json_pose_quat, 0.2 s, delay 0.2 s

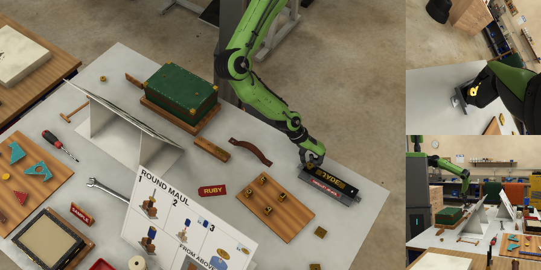R 289 -498 864, 6 -29 -95, 99 17 1, 8, tips 16 30 124, 17 63 125, 7 44 72, -10 40 64. Base. Camera 138 -1359 2150, -16 56 -81, 96 27 -1
{"arm": {"position": [0.289, -0.498, 0.864], "rotation": [0.121, 0.638, 0.755, -0.093], "gripper": 0.008, "thumb": [0.016, 0.030, 0.124], "index": [0.017, 0.063, 0.125], "middle": [0.007, 0.044, 0.072], "ring": [-0.010, 0.040, 0.064]}, "base": [0.000, 0.000, 0.000]}

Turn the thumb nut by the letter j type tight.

{"arm": {"position": [0.290, -0.499, 0.865], "rotation": [0.090, 0.717, 0.687, -0.077], "gripper": 0.000, "thumb": [0.019, 0.062, 0.110], "index": [0.022, 0.030, 0.108], "middle": [0.007, 0.044, 0.067], "ring": [-0.010, 0.040, 0.059]}}
